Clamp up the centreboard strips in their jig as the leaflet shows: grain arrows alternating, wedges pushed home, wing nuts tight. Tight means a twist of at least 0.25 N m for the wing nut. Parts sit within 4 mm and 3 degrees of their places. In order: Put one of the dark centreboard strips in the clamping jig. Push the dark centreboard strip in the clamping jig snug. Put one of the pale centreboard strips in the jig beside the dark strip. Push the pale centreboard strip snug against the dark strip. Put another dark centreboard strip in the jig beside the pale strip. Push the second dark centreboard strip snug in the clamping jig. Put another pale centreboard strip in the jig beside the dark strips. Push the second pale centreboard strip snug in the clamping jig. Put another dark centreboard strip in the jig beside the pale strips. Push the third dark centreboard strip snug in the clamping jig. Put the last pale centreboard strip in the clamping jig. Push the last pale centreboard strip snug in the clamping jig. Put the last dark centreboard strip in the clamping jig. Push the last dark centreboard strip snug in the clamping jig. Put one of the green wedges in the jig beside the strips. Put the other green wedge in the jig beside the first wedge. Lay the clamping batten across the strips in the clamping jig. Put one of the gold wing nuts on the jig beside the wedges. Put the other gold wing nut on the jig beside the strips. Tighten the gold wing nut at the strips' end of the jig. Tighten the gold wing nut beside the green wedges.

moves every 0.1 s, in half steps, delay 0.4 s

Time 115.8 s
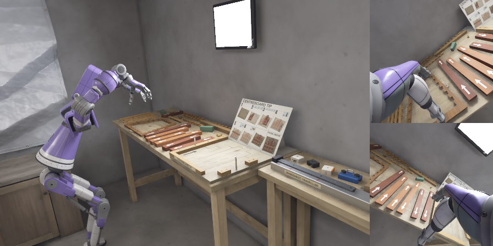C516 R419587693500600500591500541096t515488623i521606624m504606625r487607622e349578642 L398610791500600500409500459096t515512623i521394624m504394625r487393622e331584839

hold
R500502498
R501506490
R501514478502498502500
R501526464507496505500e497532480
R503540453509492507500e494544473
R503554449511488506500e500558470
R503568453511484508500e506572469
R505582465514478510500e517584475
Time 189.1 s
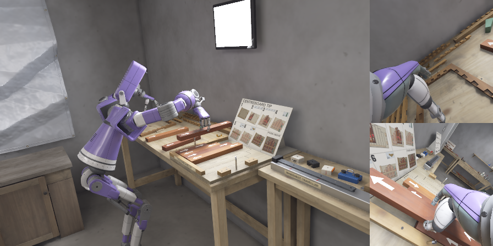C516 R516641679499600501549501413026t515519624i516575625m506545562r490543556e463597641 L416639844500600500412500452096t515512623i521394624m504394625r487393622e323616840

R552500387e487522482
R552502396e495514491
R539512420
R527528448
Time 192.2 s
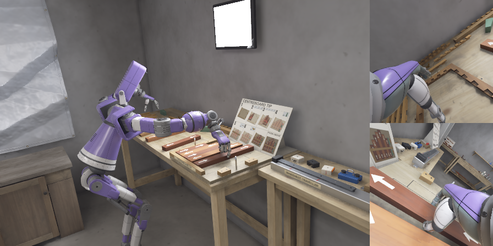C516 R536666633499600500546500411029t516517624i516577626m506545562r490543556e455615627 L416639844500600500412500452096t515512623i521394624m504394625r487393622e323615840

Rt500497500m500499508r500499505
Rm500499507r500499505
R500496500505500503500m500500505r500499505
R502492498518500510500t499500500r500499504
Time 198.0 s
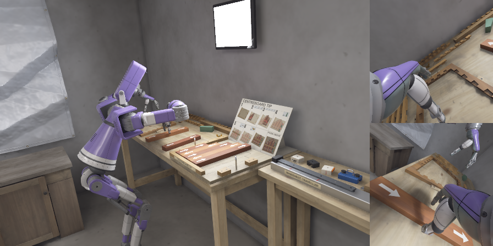C516 R448667772500600500450500587038t515510624i515583626m506543574r490541566e479612681 L416639844500600500412500452096t515512623i521394624m504394625r487393622e323615840

hold
hold
Rt500503500i500497500
Rt500508500i500492500
Rt500512500i500488500
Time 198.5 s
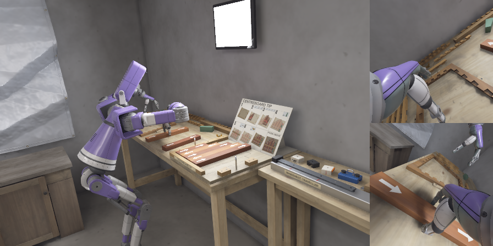C516 R448671772500600500450500587038t515510624i515583626m506543574r490541566e479614681 L416639844500600500412500452096t515512623i521394624m504394625r487393622e323615840

Rt500507500i500493500
Rt500506499i500494499m500500499r500500499
Rt501517496i502484496m500500497r500500497
Rt502528493i503473492
Rt502528493i503473492m500500497r500500497
Rt502530492i503471491m500500497r500500497
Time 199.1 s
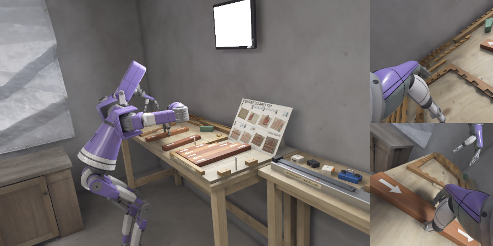C516 R448671772500600500450500587027t515517625i515576626m506543574r490541566e479614681 L416639844500600500412500452096t515512623i521394624m504394625r487393622e323615840

Rm500500497
Rt503530491i504471491m500500497r500500497
Rm500500497r500500497
R500494502e500492500
R500470502t503529492m500500497r500501497e498480502
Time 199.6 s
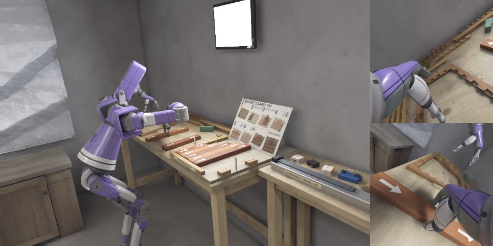C516 R448671772500600500450500587025t515518624i514574625m506543570r490541562e479614681 L416639844500600500412500452096t515512623i521394624m504394625r487393622e323615840

R500440500t502528492i504472492m500500497e497468496
R500404500e494456499
R500382498t501527493i504474493m500501498r500501499e491444495
R503392493500504500500t501526493e490448489
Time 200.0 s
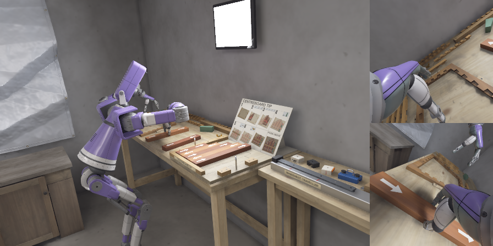C516 R448670772500600500450500587025t515519624i514574625m506543567r490541558e479613681 L416639844500600500412500452096t515512623i521394624m504394625r487393622e323616840

R510420484498510500500t501525494i504475494r500501499e491462479
R525450462498524500500m500501499e489472449
R539472436500538500500
R552488412500552500500
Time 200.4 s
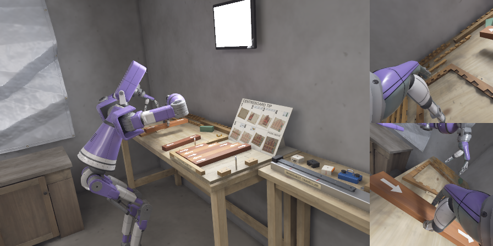C516 R448650772500600501450499587025t515519624i515574625m506544563r490542556e478605680 L416639844500600500412500452096t515512623i521394624m504394625r487393622e323615840

R562494396500562500500
R567498389500566500500e453514371
R567500387500568500500t503524494i502476493e444518379
R565500388498568500500e440524392
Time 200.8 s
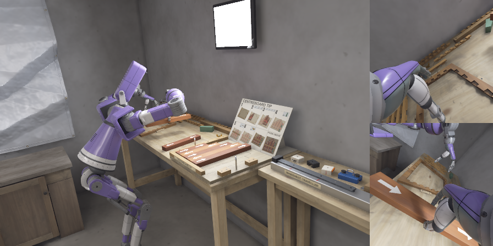C516 R454641763500600500468500595026t514519624i516574625m506545562r490543555e476599670 L416639845500600500412500452096t515512623i521394624m504394625r487393622e323616840

R565498390498566500500e440534408
R567498389498566500500
R568498387498568500500
R567498389498566500500
